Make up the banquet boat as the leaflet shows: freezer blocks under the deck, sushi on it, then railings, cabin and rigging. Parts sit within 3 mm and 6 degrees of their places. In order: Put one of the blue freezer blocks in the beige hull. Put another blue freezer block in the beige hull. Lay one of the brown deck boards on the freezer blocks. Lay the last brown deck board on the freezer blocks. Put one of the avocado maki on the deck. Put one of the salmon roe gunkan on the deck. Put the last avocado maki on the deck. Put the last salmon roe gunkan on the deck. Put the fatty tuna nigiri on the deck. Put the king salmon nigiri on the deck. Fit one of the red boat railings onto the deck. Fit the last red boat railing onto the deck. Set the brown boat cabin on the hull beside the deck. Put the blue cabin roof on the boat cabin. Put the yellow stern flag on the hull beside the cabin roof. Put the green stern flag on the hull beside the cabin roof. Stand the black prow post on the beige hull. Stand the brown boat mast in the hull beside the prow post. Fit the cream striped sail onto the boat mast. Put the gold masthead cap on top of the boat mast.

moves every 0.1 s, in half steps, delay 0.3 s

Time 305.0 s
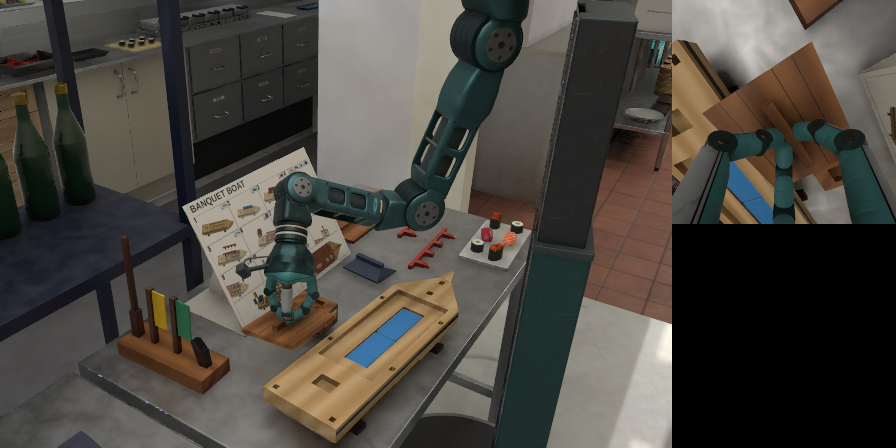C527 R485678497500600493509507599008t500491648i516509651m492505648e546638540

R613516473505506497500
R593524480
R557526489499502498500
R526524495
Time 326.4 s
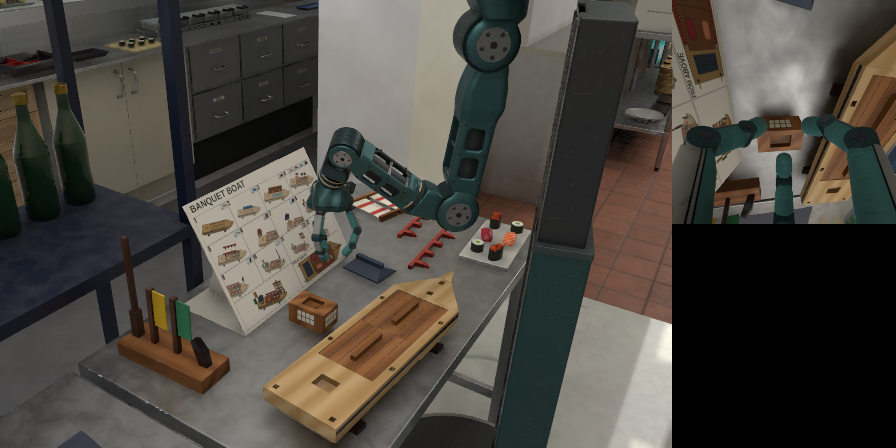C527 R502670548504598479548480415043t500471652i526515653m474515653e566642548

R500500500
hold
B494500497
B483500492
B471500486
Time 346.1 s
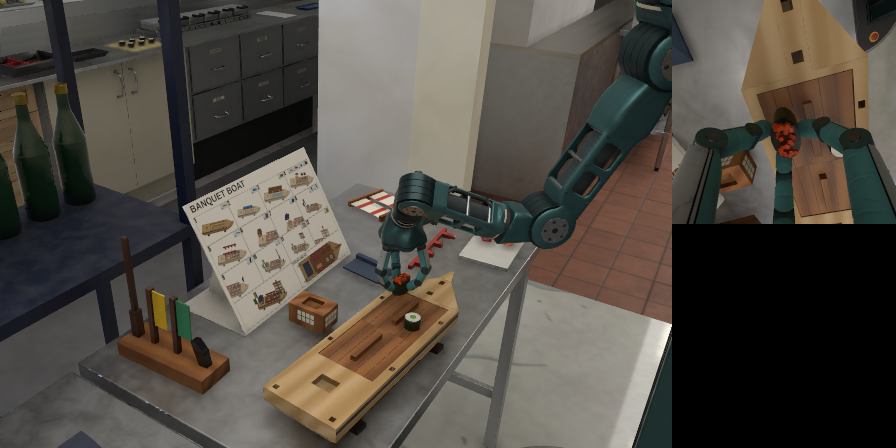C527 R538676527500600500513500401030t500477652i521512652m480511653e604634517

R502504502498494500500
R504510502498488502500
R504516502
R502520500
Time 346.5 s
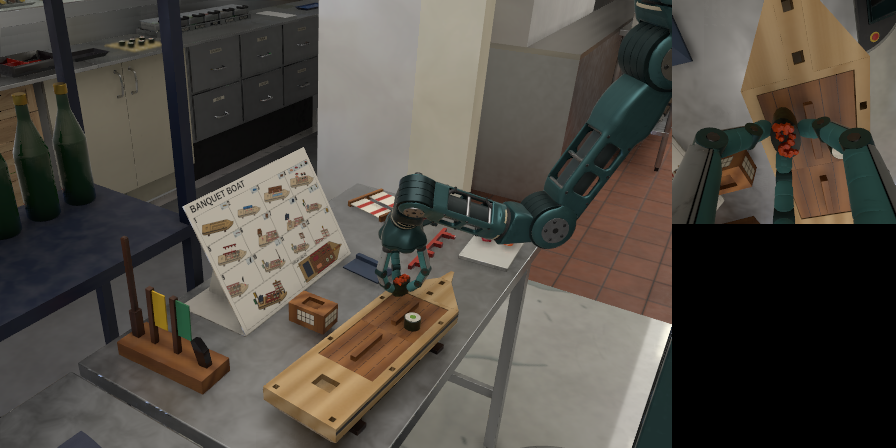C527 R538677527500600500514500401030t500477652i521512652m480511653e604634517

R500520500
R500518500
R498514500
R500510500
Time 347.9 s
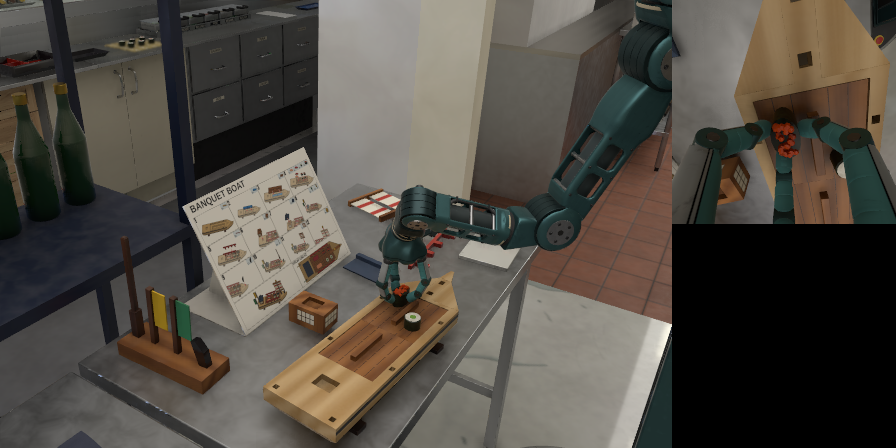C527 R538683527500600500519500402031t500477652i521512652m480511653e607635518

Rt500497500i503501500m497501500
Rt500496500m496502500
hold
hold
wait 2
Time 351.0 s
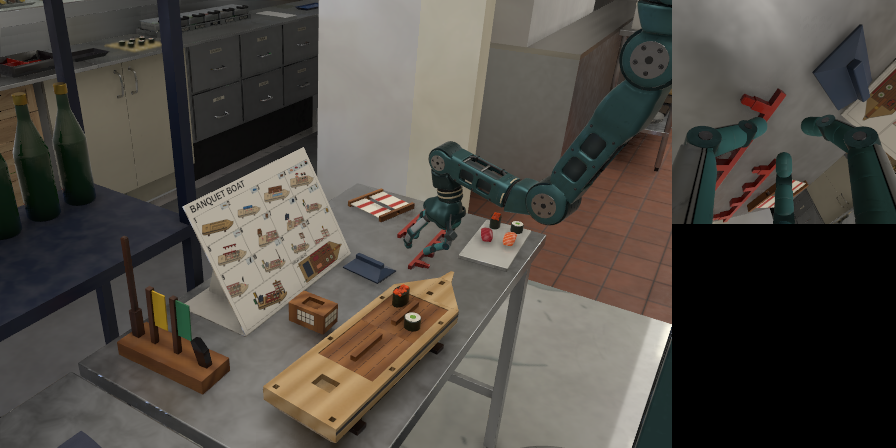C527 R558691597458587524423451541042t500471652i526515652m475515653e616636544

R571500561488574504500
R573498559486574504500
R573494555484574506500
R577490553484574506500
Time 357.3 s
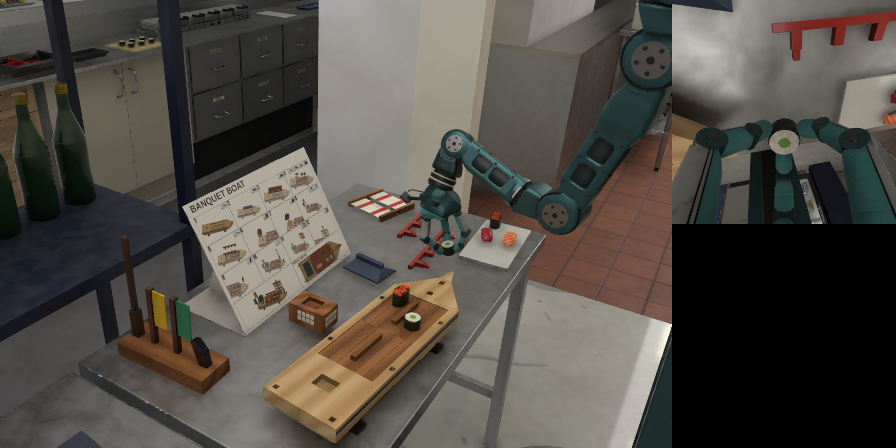C527 R570680571526597503588475541030t500477652i521512652m481511652e620638539

R462484379500502516500
R464484379496504520500
R468488381494504522500
R474492392494504522500
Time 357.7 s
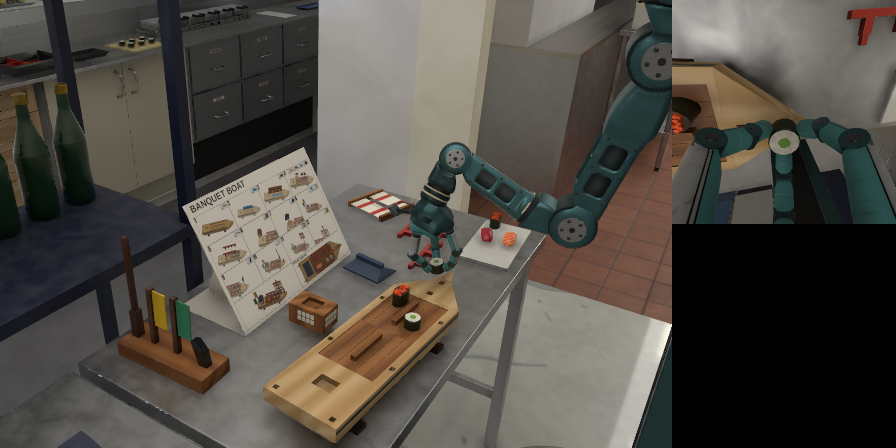C527 R559677545518598506589481541030t500477652i521512652m481511652e622640529

R481502424494502516500
R491514458494500510500
R494516484
R498514496
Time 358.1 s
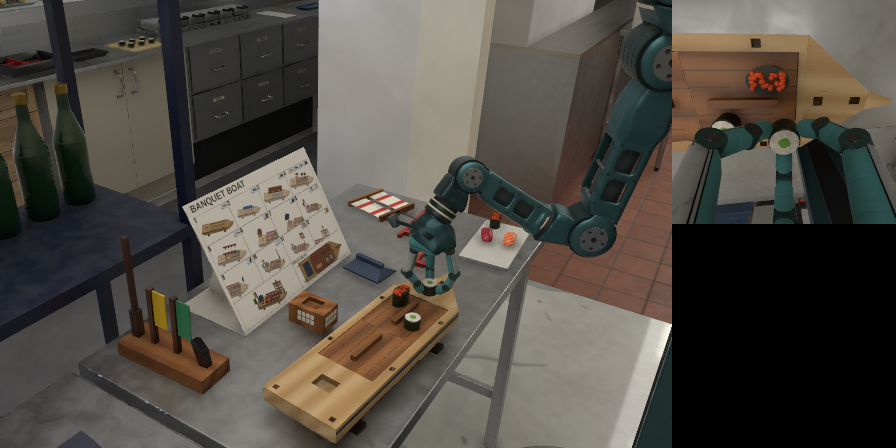C527 R553675520503600503592496539030t500477652i521512652m481511652e627641523

hold
hold
hold
R500504502
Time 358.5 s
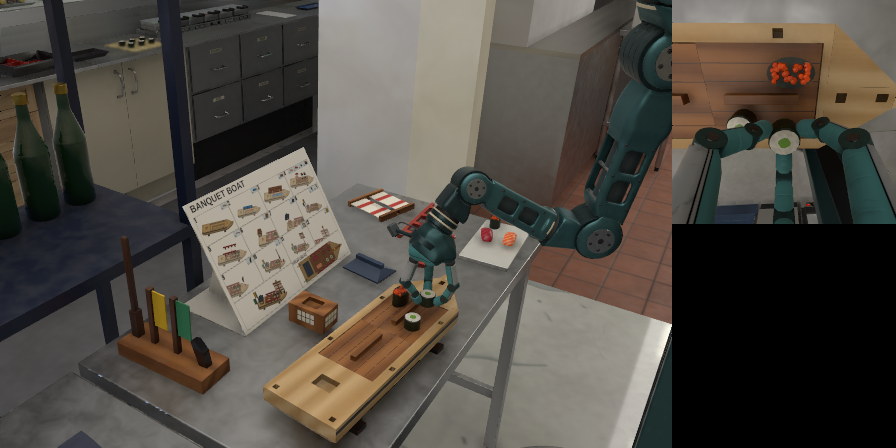C527 R552678516501600500592499539030t500477652i521512652m481511652e630642522

R498510504
R498516502
R498518500
R500516500
R500514500
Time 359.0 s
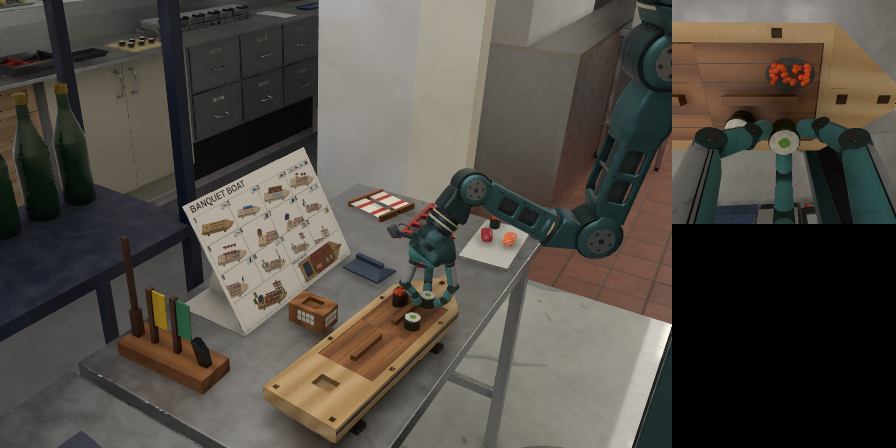C527 R552679517501600500592499539030t500477652i521512652m481511652e630642522

R500512500
R500508500
R500506500
hold
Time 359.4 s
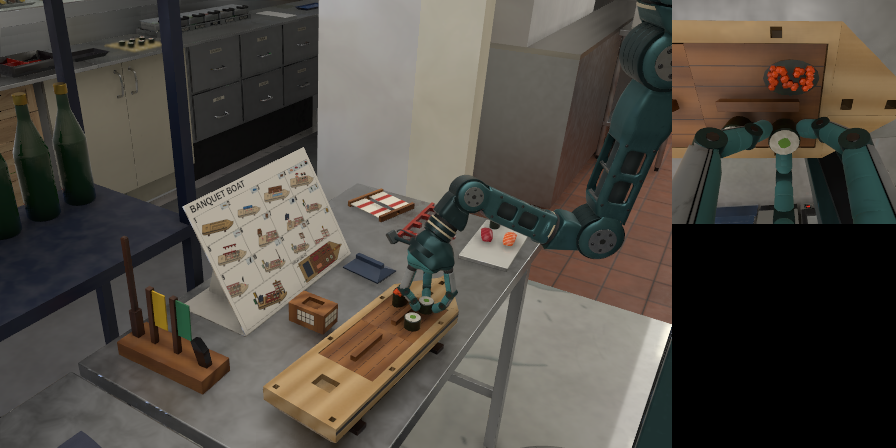C527 R551682517501600500592499539030t500477652i521512652m481511652e631642522

hold
hold
Rt500502500i497498499m503498499
Rt500499500i499500500m501500500
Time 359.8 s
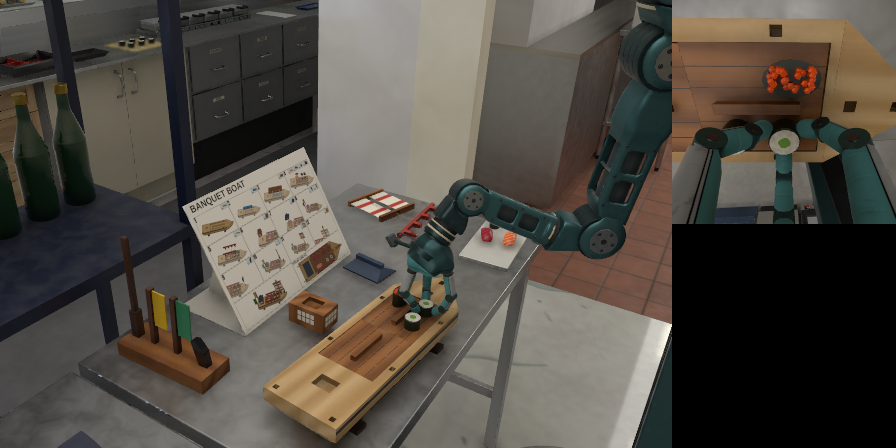C527 R551684517500600500592499539030t500477652i521512652m481511652e631642522

Ri501501500m499500500
Rt500498500i502501500m498501500
Rt500498500i502501500m498501500
Rt500498500i502501500m498501500
Rm497502500
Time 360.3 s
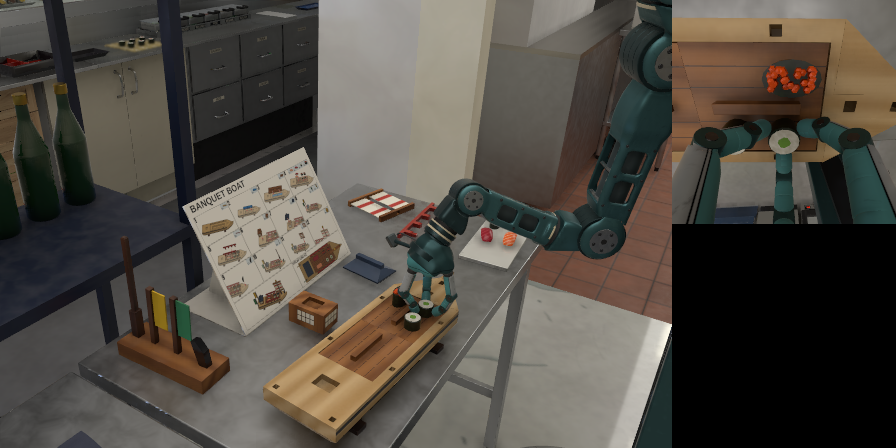C527 R551684517500600500592499539032t500476652i522513653m480512653e631642522

Rt500499500
Rt500499500
Rt500499500
hold
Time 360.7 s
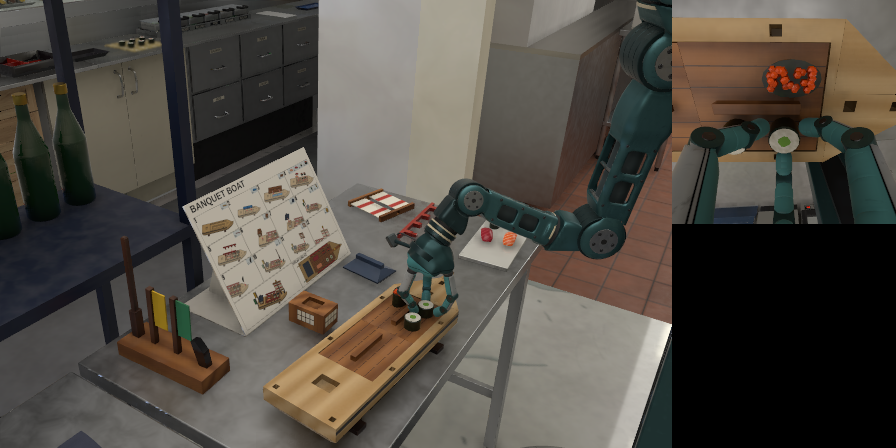C527 R551684517500600500592499539037t500474652i524514652m477513653e631642522

hold
Rt500505500i496497500m505497500
hold
Rt500505500
Rt500501500i499500500m505497500
Rt500503499i496497498m505497498
Rt500505498i493496497m506496497
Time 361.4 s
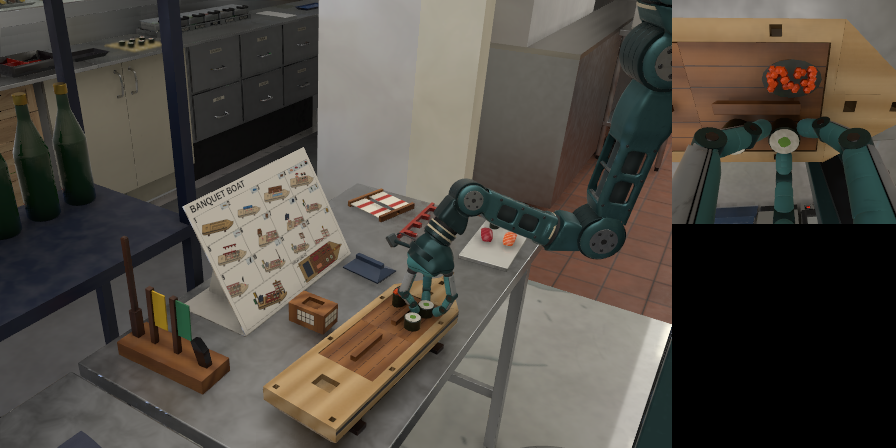C527 R551684517500600500592499539032t500476653i521512653m479512653e631642522

Rt500504499i495497498m504498498
hold
R502500500
R504500498m504498498
hold
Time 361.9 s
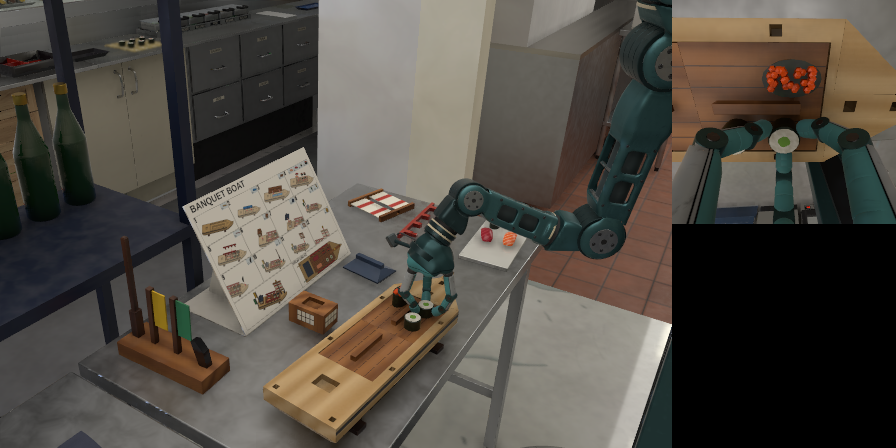C527 R551684517500600500592499539030t500477653i521512652m480511653e631642522

hold
hold
hold
Rt500502499i498499499m502499499
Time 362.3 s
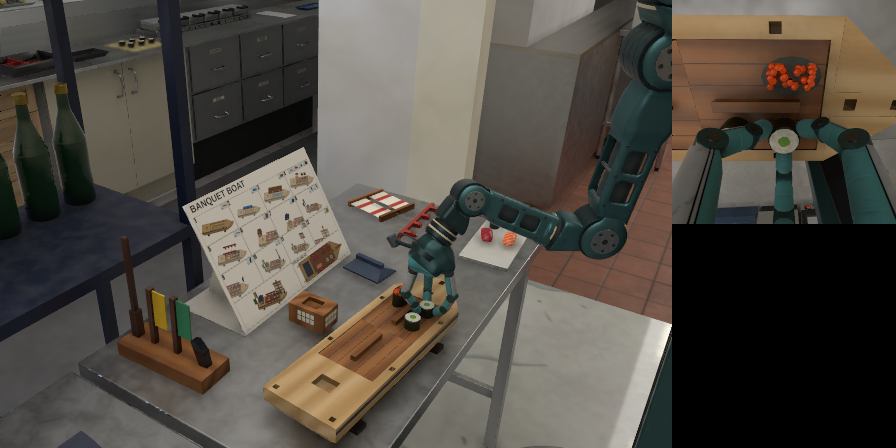C527 R552684517500600500592499539030t500477653i521512652m480511653e632642522

Rt500499500i499500500m501500500
Ri501501500m499500500
Rt500498500i502501500m498501500
Rt500498500i502501500m498501500
Rt500497500i503502500m497502500
Rt500497500i502501500
hold
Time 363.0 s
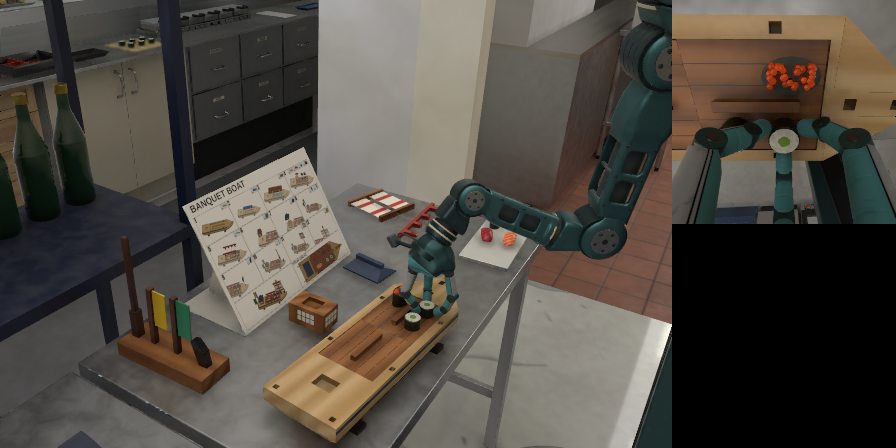C527 R552684517500600500592499539033t500476653i522513653m479512653e632642522

hold
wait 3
R500490500t500497500i503502500m497502500
R500480500
R500464502500502500500i502501500
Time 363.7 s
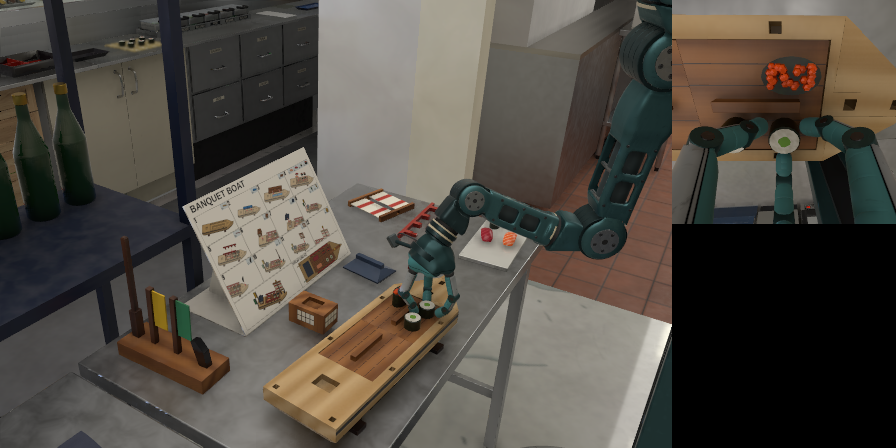C527 R552684517500600500592499539039t500472653i524514653m476514653e632642522

R504454510500504498500
R515456540500508494500
R531468575500514490500
R542484601500522488500
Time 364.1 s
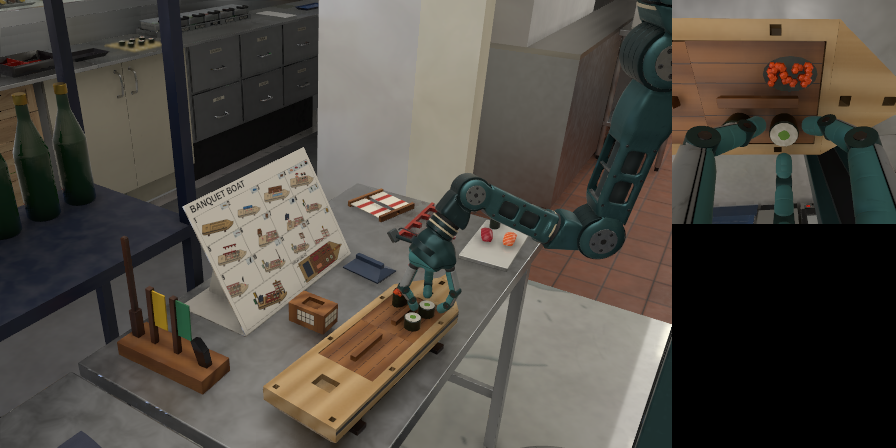C527 R552679517500600500592499538045t500469653i527515653m473515653e631642522

R548496615500524488500
R550504619500524488500
R552508619500526490500
R554510617500526492500
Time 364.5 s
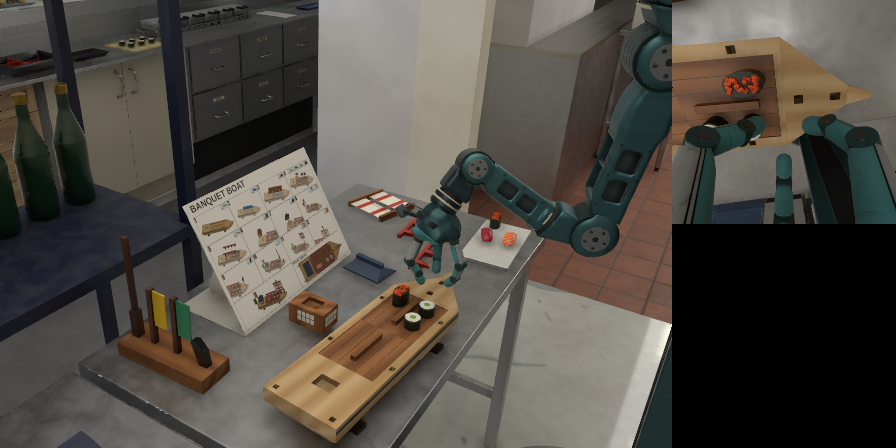C527 R558672531506600500596494528045t500469653i527515653m473516653e630642524

R554510617498524494500
R556512617498524496500
R558512619500524498500
R558512617500522500500
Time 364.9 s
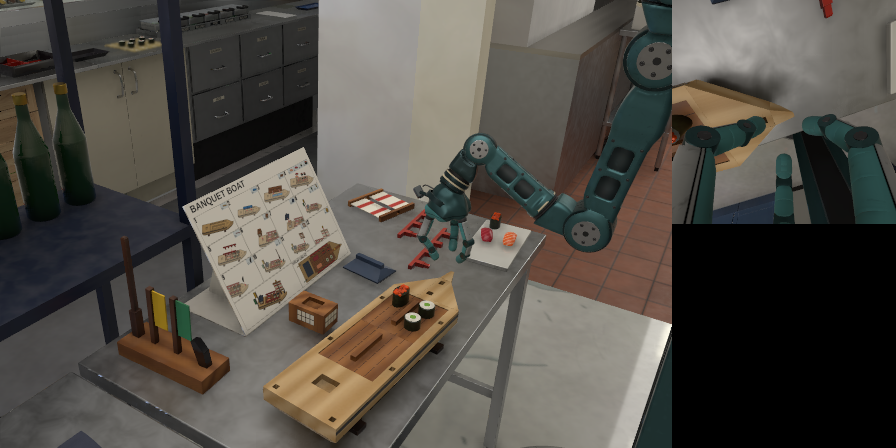C527 R569674557512599497599488510045t500469653i527515653m473516653e630642528

R560510617500520500500
R562510615500520502500
R562510613502520504500
R564510613504518506500
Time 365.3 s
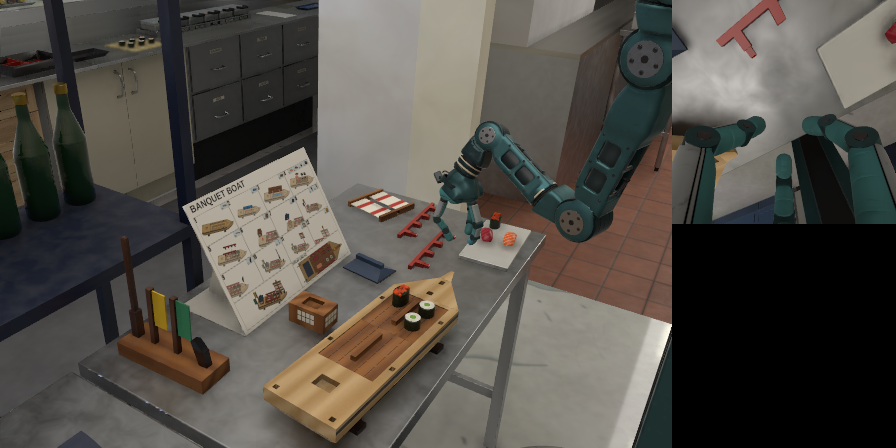C527 R582676582512599492599487493045t500469653i527515653m473516653e630640536

R566510611504518506500
R566508611506518506500
R568508609508516506500
R570508607510516506500
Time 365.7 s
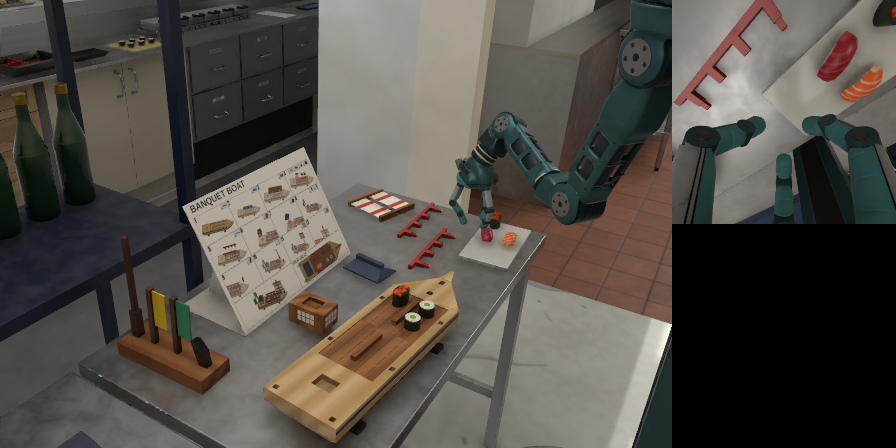C527 R595678607508599490597490478045t500469653i527515653m473516653e630637549

R568510601512516504500
R555516581512514504500
R537522555508510502500
R518522526506504500500
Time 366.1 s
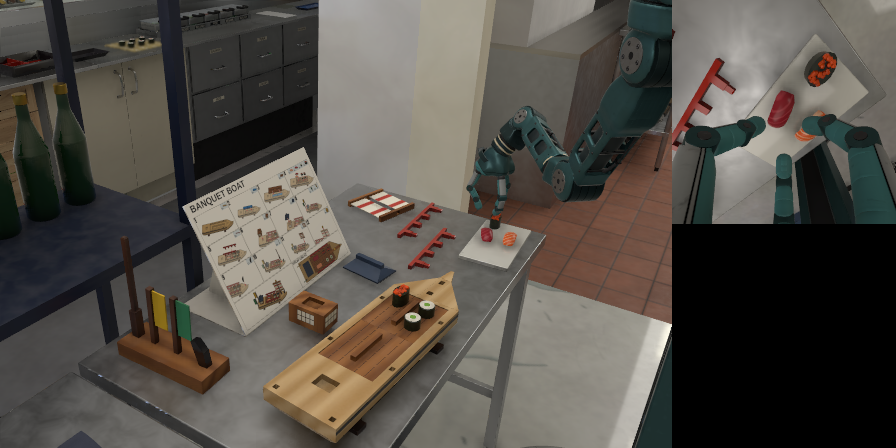C527 R610680631502600494594496465045t500469653i527515653m473516653e635631563

R504514508
R498508498
hold
hold
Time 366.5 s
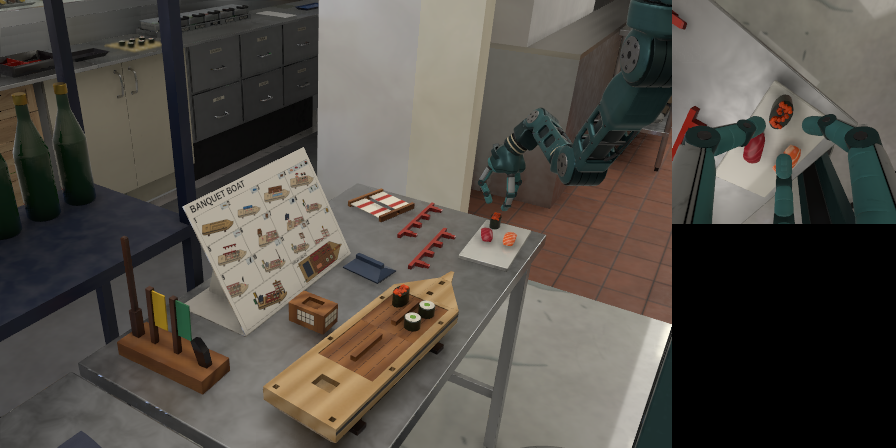C527 R619684644500600499591500459045t500469653i527515653m473516653e638627571

hold
R500510500
R498520500
R496528500
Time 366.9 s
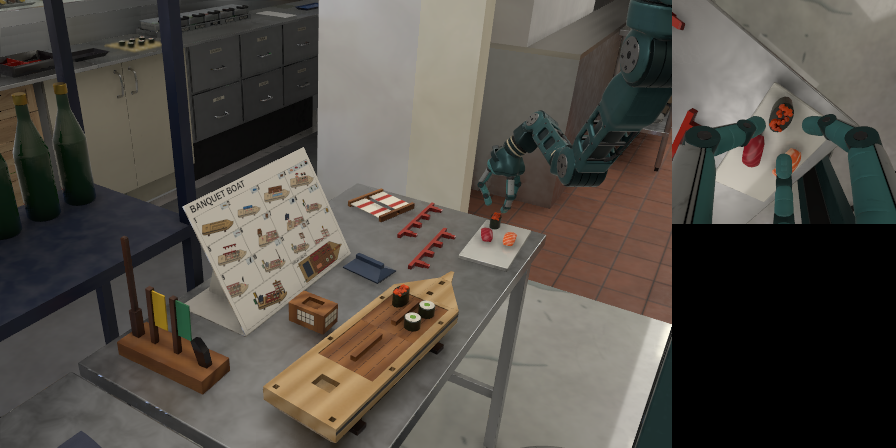C527 R619685644500600500591500459045t500469653i527515653m473516653e638627570

R496532502
R498534500
R500532500
R500524500
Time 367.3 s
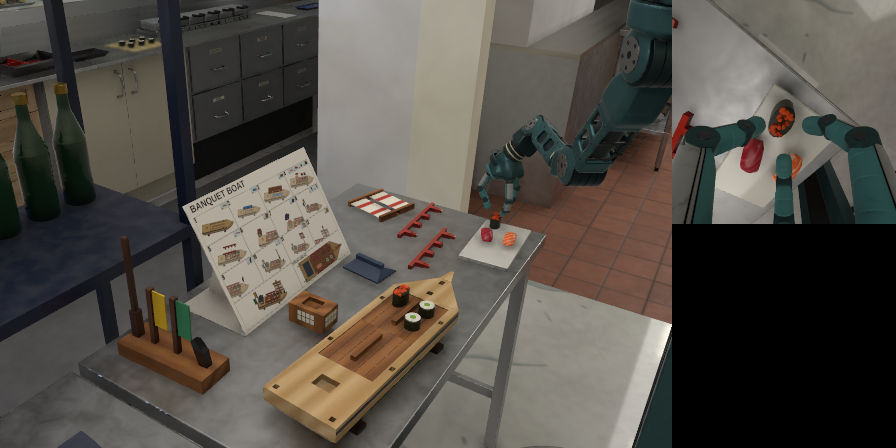C527 R619689644500600500591500459045t500469653i527515653m473516653e638627571

R500518500500500498500
R500512500
R500506500
R500502500
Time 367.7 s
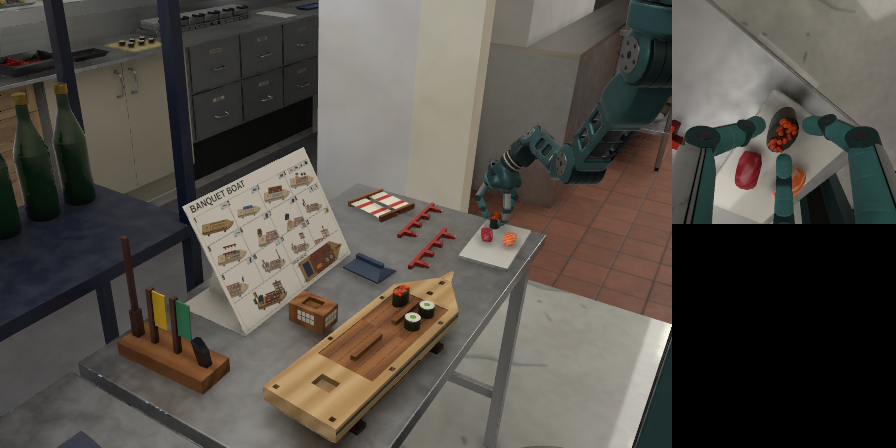C527 R618696644500600500591500459045t500469653i527515653m473516653e638626572

hold
hold
Rt500504500i497498500m503498500
Rt500506500i495497500m505497500
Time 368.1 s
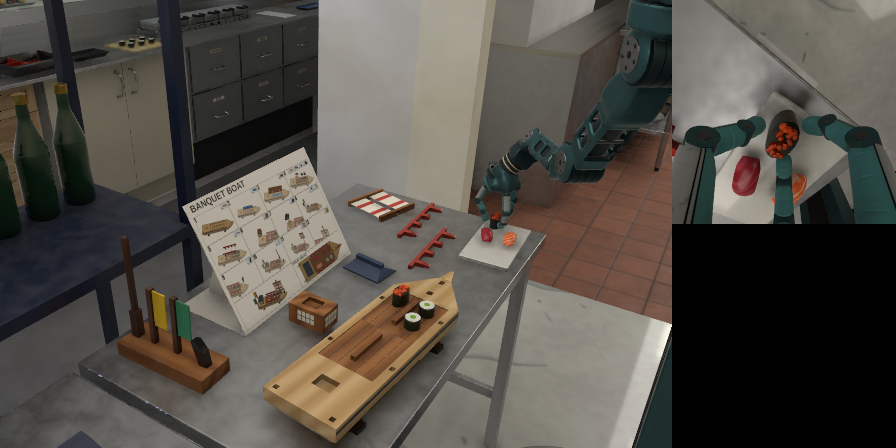C527 R618697644501600500591499459045t500469653i527515653m473516653e638626572

Rt500506500
Rt500506500i495497500m505497500
Rt500506500i495497500m505497500
Rt500501500i499500500m505497500
Rt500503498i496498498m504498498
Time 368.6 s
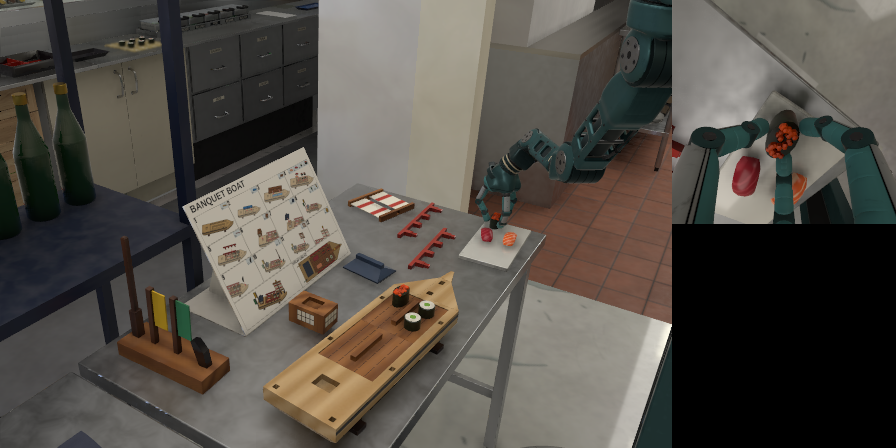C527 R618697644501600500591499459036t500474653i523513653m477513653e638626572

Rt500506497i493496496m507496496
R500500500i494497497m505497497
R500492500t500505498i496498498m504498498
R498482500502498500500i497498499m503498499
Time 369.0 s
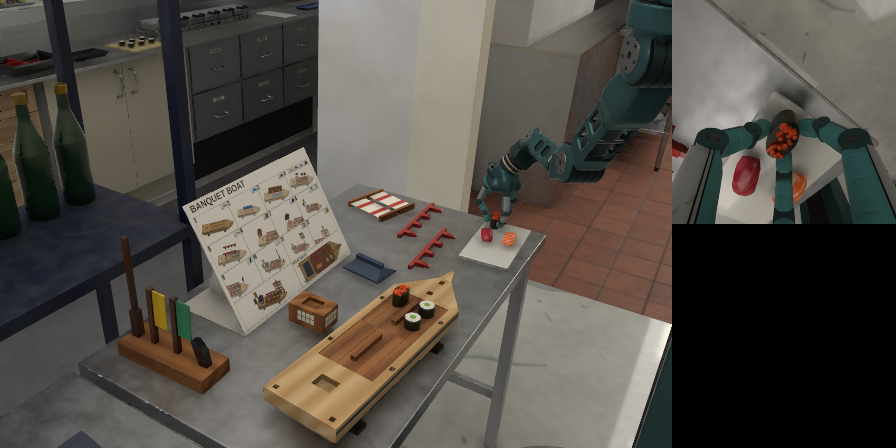C527 R618697644501600500591499459032t500476653i522512653m479512654e638626572

R488476502506488496500
R476478504510474490500i496497499
R460486503518458484500
R448496503524446480500
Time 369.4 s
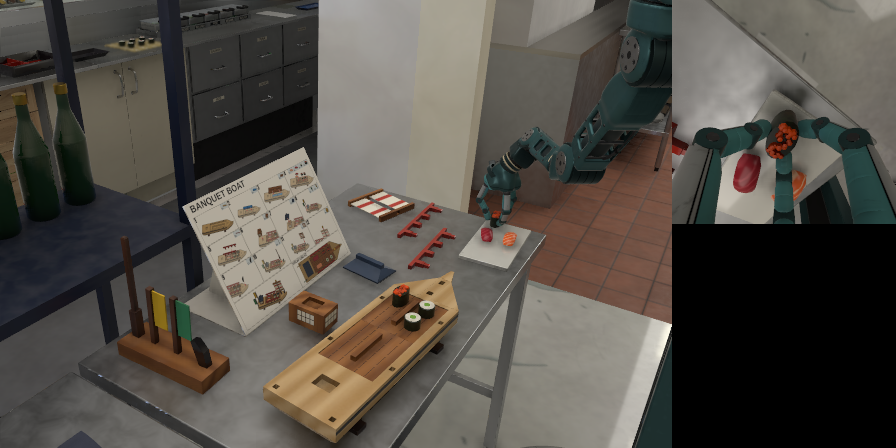C527 R618696644501600500591499459031t500476653i521512652m480512652e638627571

R438502501526440480500
R436504499526436480500t500505498i496497498m504497498
R432504497526436480500t500506498i495496498m505497498
R428504493526436480500i495496498
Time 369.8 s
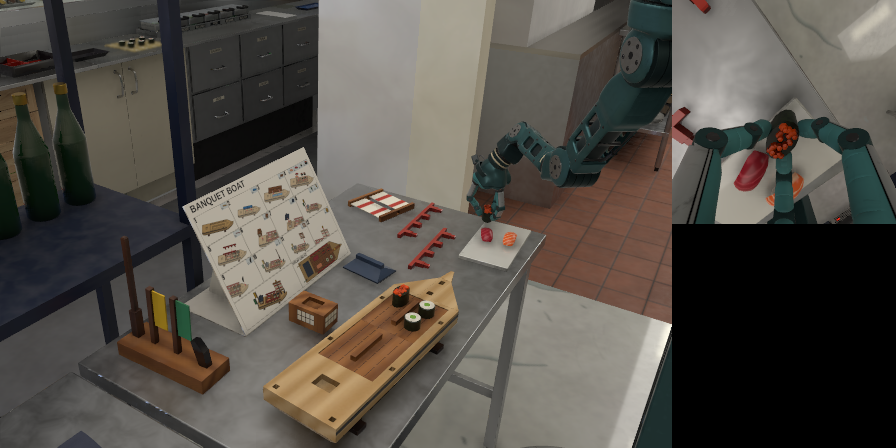C527 R611693645509598515599493487031t500476653i521512652m480512653e633628569

R426504489526436482500i495496498
R424502485526434484500i495496498
R420498479526434484500
R416498472526432484500
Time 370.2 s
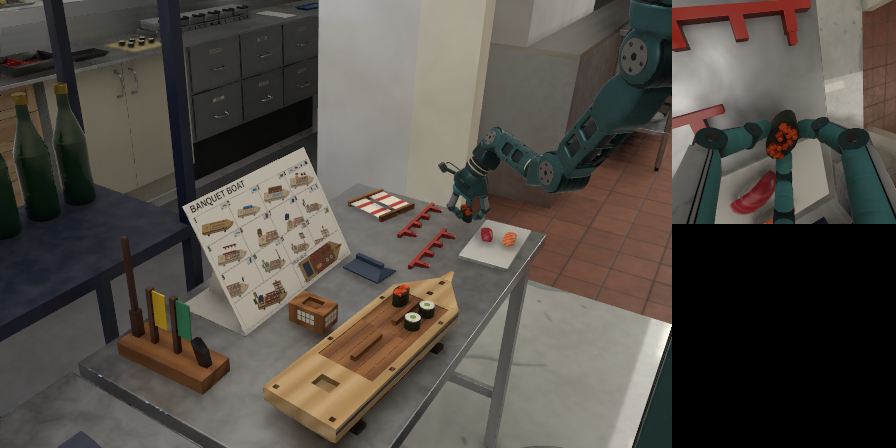C527 R596693645511591539592476531030t500476653i520512652m480512652e626629565

R417496466526432486500i496496498m505496498
R417494462526432486500i496496498m505496498
R417492456524432486500i496496498m505496498
R417492452524432486500i496496498m504496498
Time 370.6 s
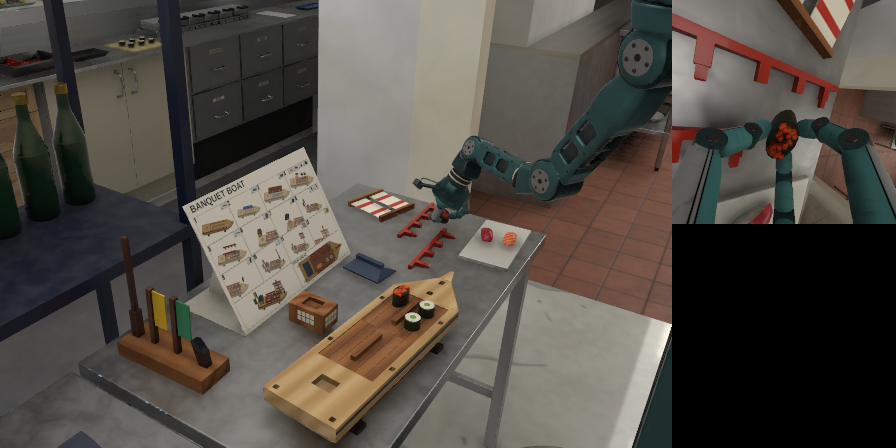C527 R578693641496581559563456564030t500476653i520512652m480512652e621631560

R421490449524432488500i496496498m504496498
R423490443524432488500i496496498m504496498
R425490437526432486500i496496498m504496498
R427488433526432486500i496496498m504496498
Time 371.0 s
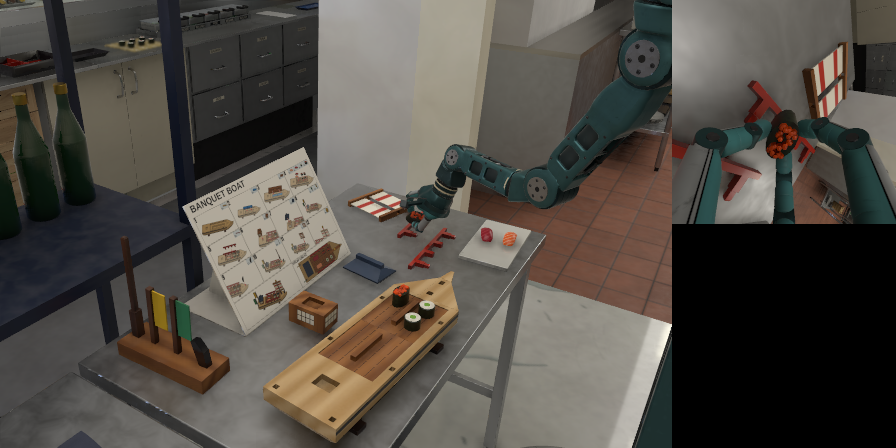C527 R559691632471570565520438576030t500476653i520512652m480512652e617632554

R431488429524430488500i496496498m504496498
R437488427524432488500i496496498m504496498
R447490431522438490500i496496498m504496498
R457492439518448492500i496495498m504496498
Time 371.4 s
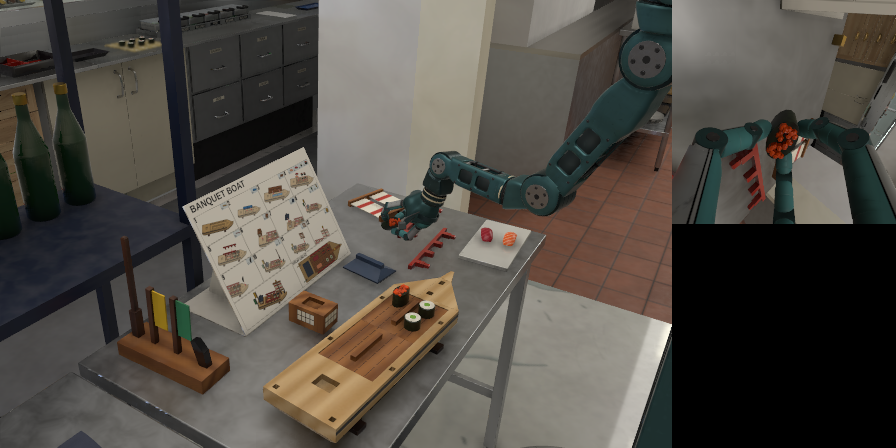C527 R542689618446562556477424561030t500476653i520512652m480512652e614634549

R471494455514462494500i496495498m504496498
R482496474508476496500i496495498m504496498
R492496488504490498500i496495498m504496498
Ri496495498m504496498
